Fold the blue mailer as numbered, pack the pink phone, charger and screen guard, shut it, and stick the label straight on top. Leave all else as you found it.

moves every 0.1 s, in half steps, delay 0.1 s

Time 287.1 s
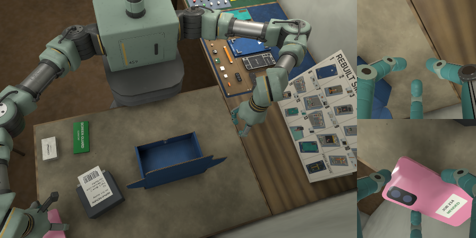C565 R415708253500600500547500412078t500453646i541523646m459523646e391656319 L574699335497600493596505528033t500524646i521488647m479488646e610650399

R559472600500446500500e450472531
R569482617500446500500e451482529
R574486623500444500500i470486491m529487492e461490524
R577486626501444498500e476492516
R578488624501444498500 L500498503
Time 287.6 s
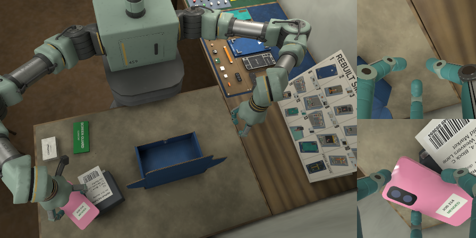C565 R428702276499600499579500438077t500453646i541523646m459523646e380650326 L574699335497600493596505528033t500524646i521488647m479488646e610649399

R587488617501442498500
R599490603501440498500
R616494583501440498500
R627496564501442498500
R635496552501444498500i469487492m530487492
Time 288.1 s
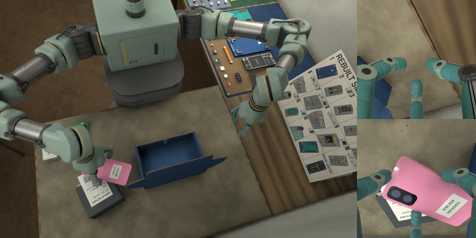C565 R450701298500600500598500479077t500453646i541523646m459523646e383647325 L574699335497600493596505528033t500524646i521488647m479488646e610650399

R638496544501444498500
R638498542500446500500
R639498537500450500500
R636500529500462500500
R629502521501476498500t500518497
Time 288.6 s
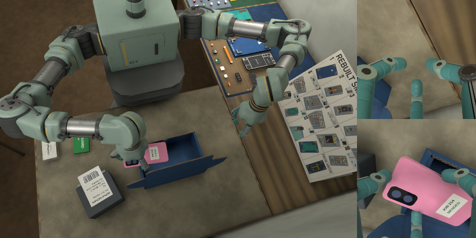C565 R481701307499600500598501520078t500454646i541524646m459524646e409644317 L574699335497600493596505528033t500524646i521488647m479488646e610650399

R612504511
R588504504500496497500
R554502501
hold
Rt500517497i470487492m529488493
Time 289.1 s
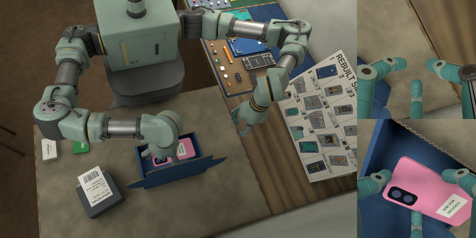C565 R502703309499600500596501528077t500454646i541524646m459524646e432645316 L574699335497600493596505528033t500524646i521488647m479488646e610650399

hold
hold
Ri469487491m530487492
hold
hold
R496496502
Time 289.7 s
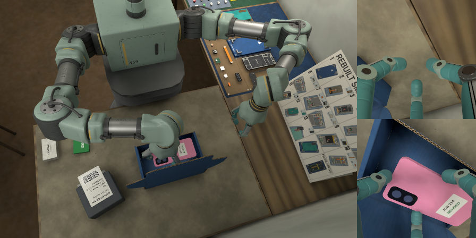C565 R502703309499600500596500527078t500454646i541524646m459524646e432645316 L574699335497600493596505528033t500524646i521488647m479488646e610650399

hold
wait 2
R500524494
R503554487
R503580484t500516497m531488492
R502586488
